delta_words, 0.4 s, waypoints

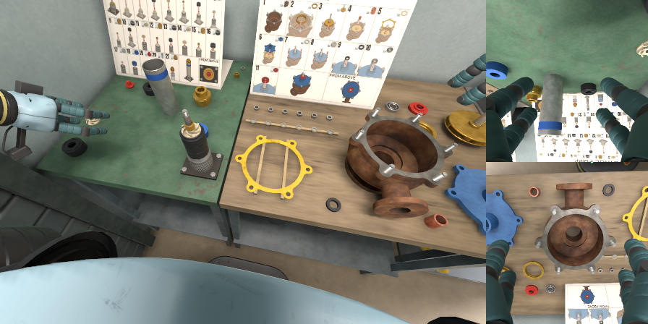R 365 170 212, 0 100 0, -98 0 21, 112, tips 19 -66 131, 19 66 131, -19 66 131, -19 -66 131. L -363 333 329, 26 76 59, -92 1 39, 66, tips 19 41 131, 19 -41 131, -19 -41 131, -19 41 131. Base. Camera 1291, 0 85 53, 100 0 0

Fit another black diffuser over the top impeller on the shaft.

R right 0i500500500 L left 128 down 72 away 16 ccw 31 open 1t500500500i500500500m500500500r500500500 B500500500
